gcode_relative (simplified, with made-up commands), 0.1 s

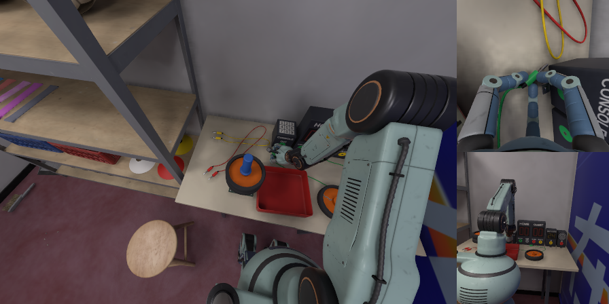R 503 60 790, 52 27 -81, 75 -59 29, 15, tips 0 -17 145, 13 8 144, -12 8 145. Base. Camera 39 224 1506, 51 10 -86, 20 -98 0

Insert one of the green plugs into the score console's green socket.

G91 G1 X0.5 Y0.0 Z-2.3 A0.0 B0.0 C0.0 S19.0
M100 (thumb) 0.0 -5.1 3.1
M100 (index) 6.8 4.3 3.8
M100 (middle) -7.8 5.4 3.8
